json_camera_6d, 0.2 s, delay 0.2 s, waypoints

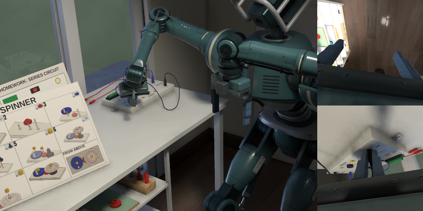R -111 -24 1961, -11 45 88, -97 15 -19, 10. L 211 27 1380, 6 91 41, 63 29 -72, 110. Base. Camera 1615, -6 -91 -41
{"right": {"position": [-0.111, -0.024, 1.961], "rotation": [0.217, 0.879, -0.425, -0.970, 0.146, -0.194], "gripper": 0.010}, "left": {"position": [0.211, 0.027, 1.380], "rotation": [0.776, -0.306, 0.552, 0.628, 0.287, -0.724], "gripper": 0.110}, "base": [0.000, 0.000, 0.000]}

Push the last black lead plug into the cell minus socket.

{"right": {"position": [-0.112, -0.026, 1.959], "rotation": [0.210, 0.881, -0.423, -0.971, 0.139, -0.193], "gripper": 0.024}, "left": {"position": [0.211, 0.027, 1.379], "rotation": [0.776, -0.305, 0.552, 0.628, 0.287, -0.724], "gripper": 0.110}, "base": [-0.001, 0.000, -0.001]}
